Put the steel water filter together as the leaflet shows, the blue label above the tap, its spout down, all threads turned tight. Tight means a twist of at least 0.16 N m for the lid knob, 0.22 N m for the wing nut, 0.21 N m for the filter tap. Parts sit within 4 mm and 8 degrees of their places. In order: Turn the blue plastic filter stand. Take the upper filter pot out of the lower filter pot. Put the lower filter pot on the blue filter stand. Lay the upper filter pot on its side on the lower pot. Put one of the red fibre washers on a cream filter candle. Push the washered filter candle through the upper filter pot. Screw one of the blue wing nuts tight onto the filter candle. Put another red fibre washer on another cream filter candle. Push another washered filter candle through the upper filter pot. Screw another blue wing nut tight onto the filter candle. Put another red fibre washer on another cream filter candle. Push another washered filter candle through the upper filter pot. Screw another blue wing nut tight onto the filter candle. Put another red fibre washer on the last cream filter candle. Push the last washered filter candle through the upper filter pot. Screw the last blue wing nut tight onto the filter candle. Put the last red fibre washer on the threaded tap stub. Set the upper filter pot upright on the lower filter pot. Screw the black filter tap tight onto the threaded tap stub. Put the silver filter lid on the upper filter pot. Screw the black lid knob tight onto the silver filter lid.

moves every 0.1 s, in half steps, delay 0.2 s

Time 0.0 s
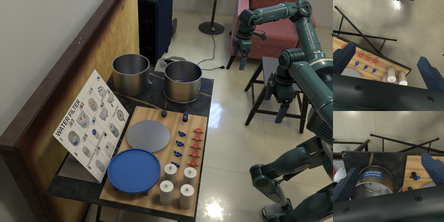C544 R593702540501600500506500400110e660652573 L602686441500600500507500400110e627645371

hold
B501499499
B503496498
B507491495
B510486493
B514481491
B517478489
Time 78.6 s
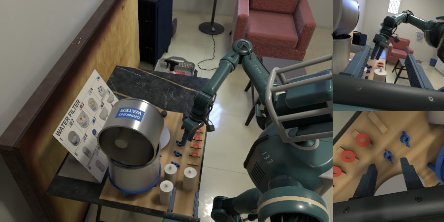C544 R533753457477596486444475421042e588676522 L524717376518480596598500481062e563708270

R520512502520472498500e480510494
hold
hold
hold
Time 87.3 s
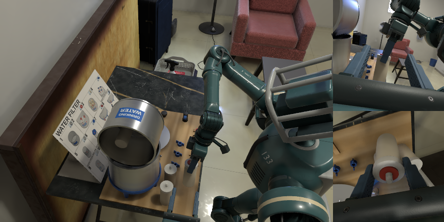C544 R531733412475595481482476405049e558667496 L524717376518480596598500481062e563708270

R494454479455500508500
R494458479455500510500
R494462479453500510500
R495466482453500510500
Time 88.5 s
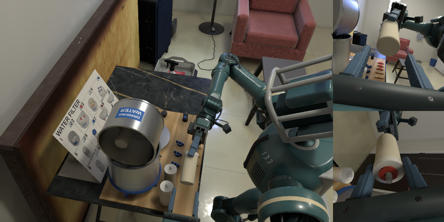C544 R528708401462534414493406466049e575691519 L524717376518480596598500481062e563708270

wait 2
R500498498498500502500
hold
R500500498
hold
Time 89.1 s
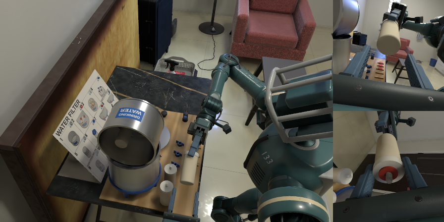C544 R528707401462533414494406467049e575692519 L524717376518480596598500481062e563708270

hold
L503492518
L507484537498502500500
L508480545
L509482543
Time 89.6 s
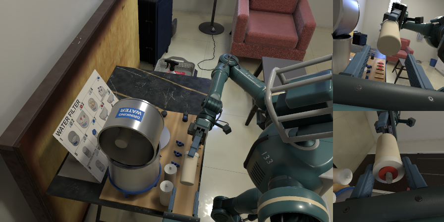C544 R528707400462533413494406467049e575692519 L524717377518479596598500481062e562708270

L509484541
L509486537
L506492523
hold
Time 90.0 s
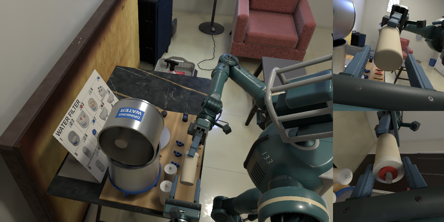C544 R528708401462533414494406467049e575692519 L526713386519480596598500480062e558711273

L500500502
L500500500500500500460
L500500500500500500460
L500500500500500500460
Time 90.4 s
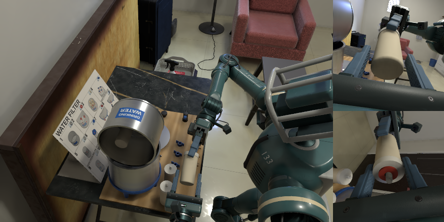C544 R528707401462533413494406467049e575692519 L526712389519480596598500481062e556712274

L500500500500500500460
L500500500500500500490
L500500500500500500490
L500500500500500500490
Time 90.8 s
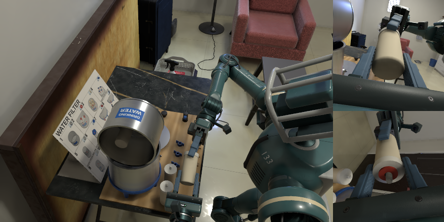C544 R528708401462533414494406467049e575692519 L526712389519480596598500481046e556712274

hold
hold
hold
hold
R500498500500500500513
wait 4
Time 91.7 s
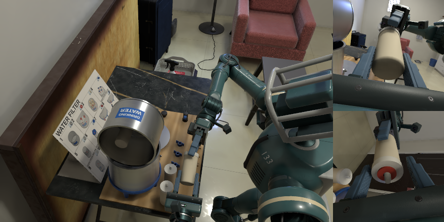C544 R528707401462533414494406467062e575692519 L526712389519481596598500481046e556712274

hold
R506492525 L496508478
R510490551502500498497 L488516455
R508506571514498495500 L476514446
R504534579527498490497 L463508455
R497558584537496487500 L444500469498500500500e488494505
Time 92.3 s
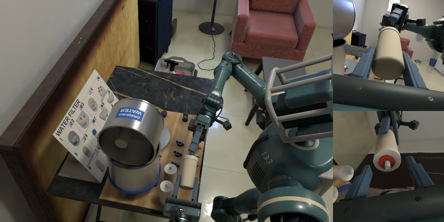C544 R529706406462533414493406467059e581691522 L525713385519481596598500481046e559711273

R495574584545496486497 L433490485496502500500
R495582586547496484500 L426484494
R495580588547496484496 L424484498498500500500
R495580588550496482500e498488500 L424482498496500500500
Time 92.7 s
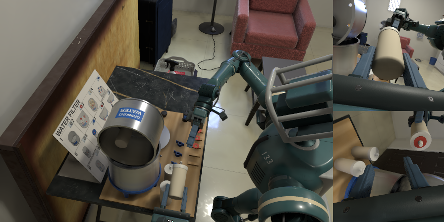C544 R529717423467556424488418444053e590691526 L515714377520482596598500480046e557710273

R495580588550496482496 L424480498496500500500
R495578588550496482500 L426482498496500500500
R495576590550496482497 L430482500
R495574590548496482500 L456488501498500500500
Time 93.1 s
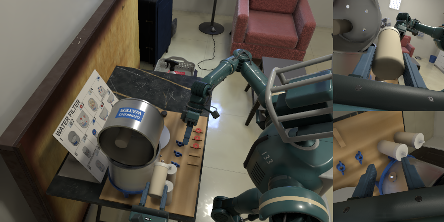C544 R528734441478582448481444419045e590690526 L499710377520485597598499479046e548712280

R497576590548494482496
R497574590548494480500e465498485
R497566584544494481500e467494485
R498540554529496488500e479496490
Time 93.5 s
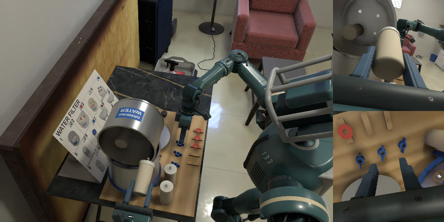C544 R527750460491597479480477405038e586690524 L489708376521487597598498479046e542712285

R498514520
hold
hold
R502528500502502502500 L469514512496498502500e480500521
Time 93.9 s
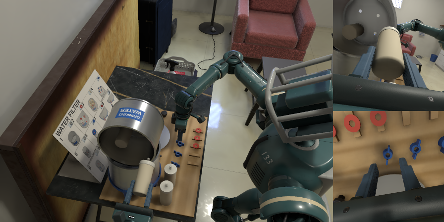C544 R526759472501600499482499402038e581690522 L489708376521487597598498479046e542713285

R502552500 L444530526490498501500e458498543
R502556500500502500500 L446526546486498503500
R500542500 L469512560482498505500
R502532500 L493498566482498505500
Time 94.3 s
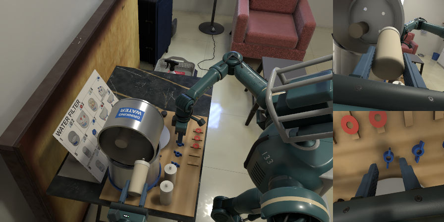C544 R527764472500600500481500402038e580692522 L483711378520491598598498480046e538712289

R500526500500500502462 L509492565484500503500
R500516498 L515492563488500503500
L515492561492500503500
L515494559496500502500
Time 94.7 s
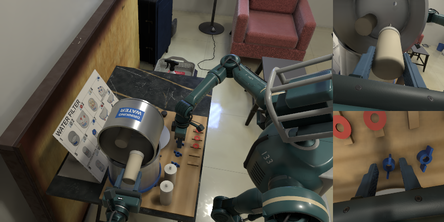C544 R527772472500600500480500402035e579695521 L480712392520504598598498481046e531710296

L515496559498500500500
L513498559
L514498557
L514500557e484494529
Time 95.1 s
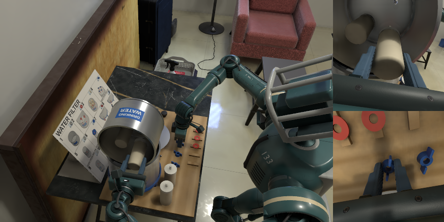C544 R527773472499600500481500402020e579695521 L483711405519509598598498481046e528709301

L512500553e486494527
L507500533e490500519
L503500510
hold
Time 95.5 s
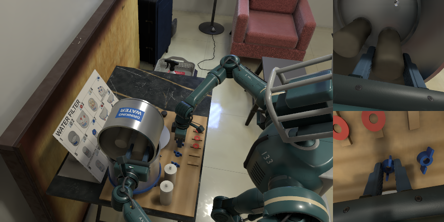C544 R527773472499600500480500402020e579695521 L485711417520509598598498481046e524708307

hold
R498458498492508497500 L500498500
R494418494480516496500
R489412485460532495500
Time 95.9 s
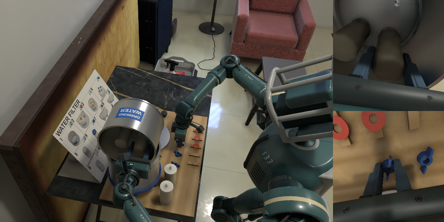C544 R527773472499600500480500402020e579695521 L485711418519509598598498481046e524708308

R484430477443546489500
R478440474433554481500
R476442474432552475500
R478440474430548468500
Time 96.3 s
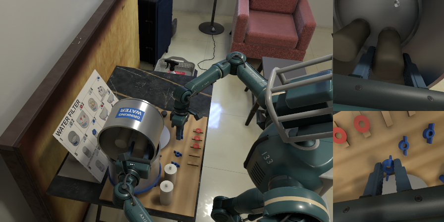C544 R525756469501597474459477412020e586693524 L485711418519509598598498481046e524708308

R478436476431544464500
R478434476433540459500e494518498
R478434478434534453500e486514495
R480432478432528448500
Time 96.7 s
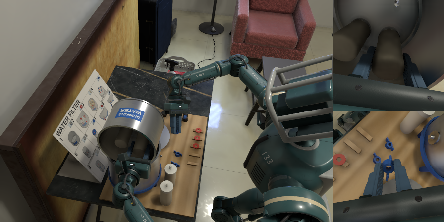C544 R520743464503571430424456452020e589697526 L485711418519509598598498481046e524708308

R477432482430522446500
R469436482432520446500
R460446479434522449500
R450460476439528455500
